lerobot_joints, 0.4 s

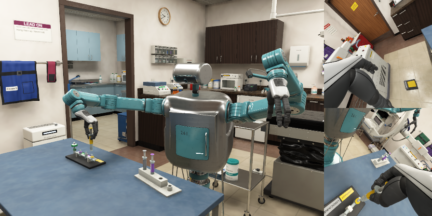R joints 111 63 -87 65 127 -97 -79, 513 -409 156, 0 1 -100, 3 100 1, 8, tips 15 35 124, 24 57 126, 6 58 125. L joints 134 60 -83 83 77 -99 38, 547 429 336, 0 0 -100, -94 -35 0, 96, tips 15 12 123, 21 -106 124, 4 -106 125. Torso joints 225. Base. Camera 1430 448 508, -88 -44 -17, -45 90 0
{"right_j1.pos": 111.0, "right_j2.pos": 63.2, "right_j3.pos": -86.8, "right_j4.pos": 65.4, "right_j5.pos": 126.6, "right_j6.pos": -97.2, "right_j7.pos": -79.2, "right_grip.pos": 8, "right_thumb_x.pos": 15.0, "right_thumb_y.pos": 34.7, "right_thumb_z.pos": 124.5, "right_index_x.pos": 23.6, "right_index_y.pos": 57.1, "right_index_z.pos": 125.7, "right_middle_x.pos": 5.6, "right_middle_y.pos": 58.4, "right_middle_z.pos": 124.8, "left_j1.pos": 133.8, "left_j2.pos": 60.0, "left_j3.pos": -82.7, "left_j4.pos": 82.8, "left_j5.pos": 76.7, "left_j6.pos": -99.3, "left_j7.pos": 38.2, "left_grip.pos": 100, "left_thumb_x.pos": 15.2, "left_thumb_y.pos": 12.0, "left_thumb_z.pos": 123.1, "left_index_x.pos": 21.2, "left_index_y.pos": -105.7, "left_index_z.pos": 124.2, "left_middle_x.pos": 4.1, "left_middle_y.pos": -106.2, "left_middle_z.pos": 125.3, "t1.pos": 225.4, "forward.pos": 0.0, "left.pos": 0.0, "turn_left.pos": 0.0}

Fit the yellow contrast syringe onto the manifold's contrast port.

{"right_j1.pos": 109.0, "right_j2.pos": 62.8, "right_j3.pos": -87.1, "right_j4.pos": 65.1, "right_j5.pos": 126.2, "right_j6.pos": -96.7, "right_j7.pos": -79.9, "right_grip.pos": 0, "right_thumb_x.pos": 17.0, "right_thumb_y.pos": 46.8, "right_thumb_z.pos": 120.9, "right_index_x.pos": 22.3, "right_index_y.pos": 50.2, "right_index_z.pos": 123.5, "right_middle_x.pos": 5.9, "right_middle_y.pos": 53.2, "right_middle_z.pos": 122.7, "left_j1.pos": 133.8, "left_j2.pos": 60.0, "left_j3.pos": -82.6, "left_j4.pos": 82.8, "left_j5.pos": 76.7, "left_j6.pos": -99.3, "left_j7.pos": 38.2, "left_grip.pos": 100, "left_thumb_x.pos": 15.2, "left_thumb_y.pos": 12.0, "left_thumb_z.pos": 123.1, "left_index_x.pos": 21.2, "left_index_y.pos": -105.7, "left_index_z.pos": 124.2, "left_middle_x.pos": 4.1, "left_middle_y.pos": -106.2, "left_middle_z.pos": 125.3, "t1.pos": 225.4, "forward.pos": -0.2, "left.pos": 0.0, "turn_left.pos": 0.0}
